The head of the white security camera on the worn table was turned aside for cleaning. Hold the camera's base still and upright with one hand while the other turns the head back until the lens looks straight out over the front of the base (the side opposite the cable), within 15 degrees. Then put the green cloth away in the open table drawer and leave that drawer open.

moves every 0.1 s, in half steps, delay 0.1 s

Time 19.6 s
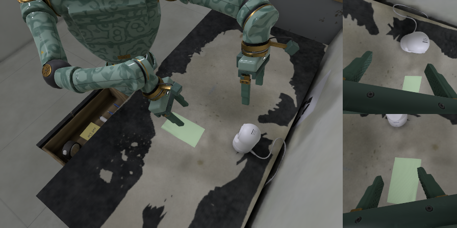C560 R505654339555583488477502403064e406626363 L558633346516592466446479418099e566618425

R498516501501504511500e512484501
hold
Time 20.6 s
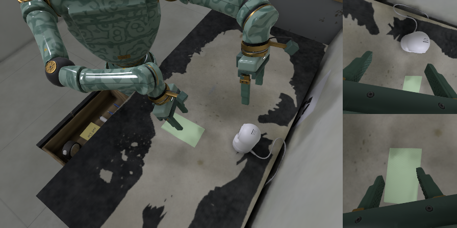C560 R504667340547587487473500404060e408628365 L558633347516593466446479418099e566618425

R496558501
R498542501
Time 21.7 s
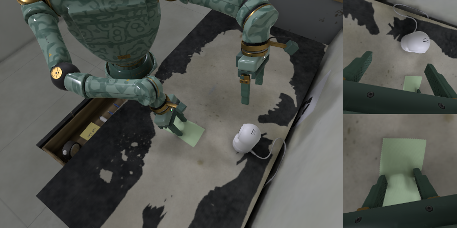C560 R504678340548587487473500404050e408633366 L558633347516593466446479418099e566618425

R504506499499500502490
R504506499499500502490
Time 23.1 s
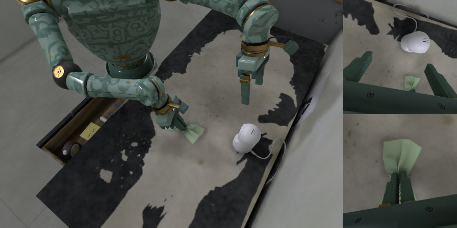C560 R505678340547587487473500404004e409633367 L558633347516593466446479418099e566618425

R485436502
R478416504499500502500
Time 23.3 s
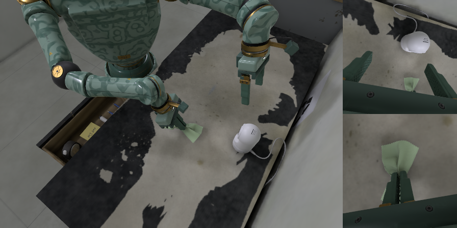C560 R504673340547588487473500404004e408629365 L558633346516593466446479418099e566618425

R460412508501498504500
R443422509
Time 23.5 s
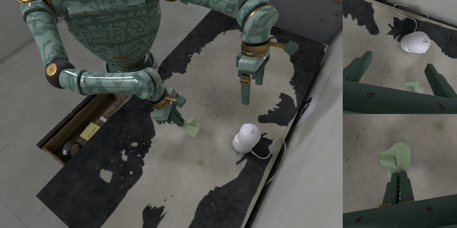C560 R502664340546588486473499404004e405624362 L558633347516593466446479418099e566618425

R420450511503496505500
R401472514502496507500
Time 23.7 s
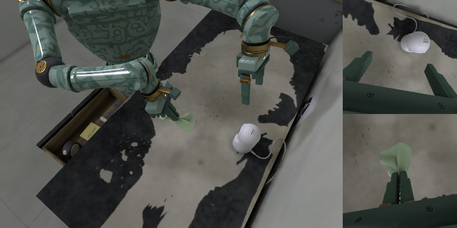C560 R497658341545588487474499403004e402622360 L558633347516593466446479418099e566618425

R392492515502496509500
R389502517504496509500
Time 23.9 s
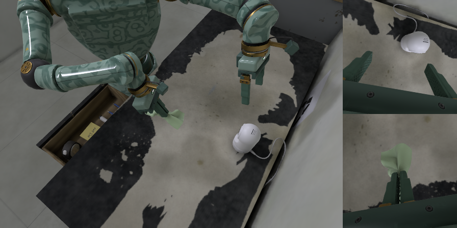C560 R484655342543589488475499403004e387621357 L558633347516593466446479418099e566618425

R387508516504496507500
R390508515502496507500
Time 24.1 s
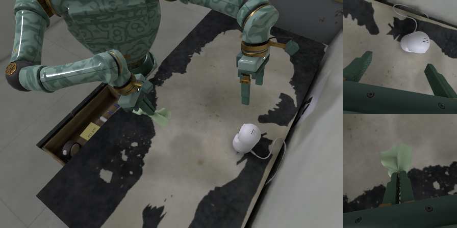C560 R476655344542590489476499403004e382621356 L558633347516593466446479418099e566618425

R389506517502496509500
R389506517504496509500e407504513
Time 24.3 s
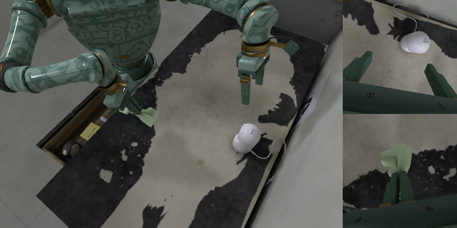C560 R461656345539591490478499402004e366621356 L558633347516593466446479418099e566618425

R390506515504496507500
R390508515502496507500
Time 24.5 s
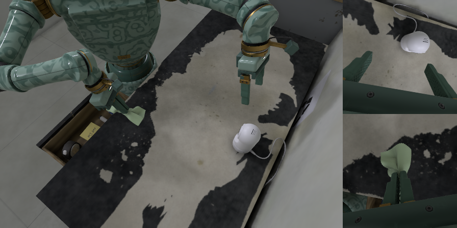C560 R450657347537592491479499402004e356622358 L558633347516593466446479418099e566618425

R390506515502496507500
R391508517502496509500
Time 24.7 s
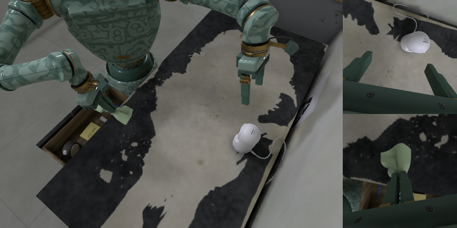C560 R439658348536593492480499402004e346621362 L558633347516593466446479418099e566618425

R398520515502496509500
R411536512502496507500
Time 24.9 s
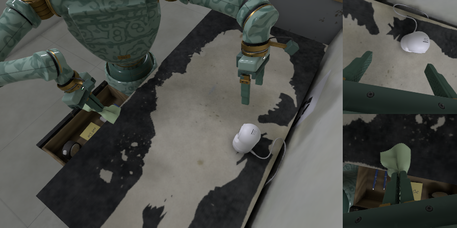C560 R428659350533594492482499402004e337621366 L558633347516593466446479418099e566618425

R435556509503498505500
R461570506
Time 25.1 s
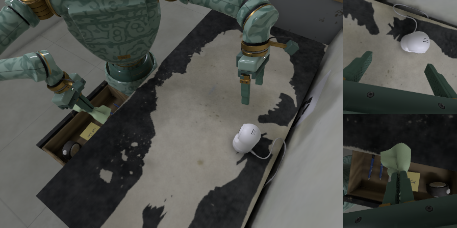C560 R421662350532595493483499402004e333621369 L558633347516593466446479418099e566618425

R482578503
R494580500
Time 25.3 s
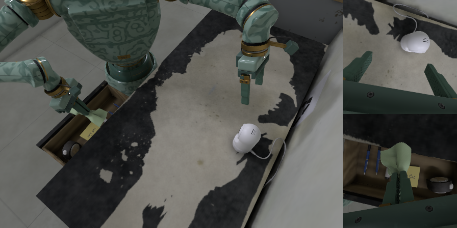C560 R416669351531595494483500401004e329624372 L558633347516593466446479418099e566618425

R500580500
R500578500
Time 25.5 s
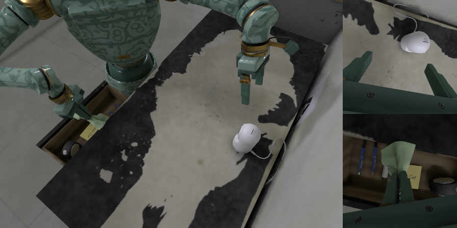C560 R415678351530595494483500401004e329628374 L558633347516593466446479418099e566618425

R499576502
R500568500
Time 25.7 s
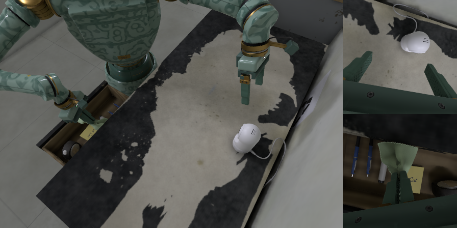C560 R415686351530595495483500401004e329632375 L558633347516593466446479418099e566618425

R500554500
R500536500
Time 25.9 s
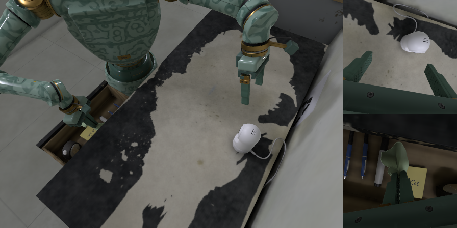C560 R415694351531595494483500401004e330635376 L558633347516593466446479418099e566618425

R499518502
hold
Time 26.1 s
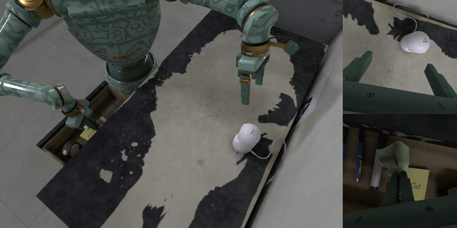C560 R415699351531595494483500401004e330637377 L558633347516593466446479418099e566618425

R499500502
hold
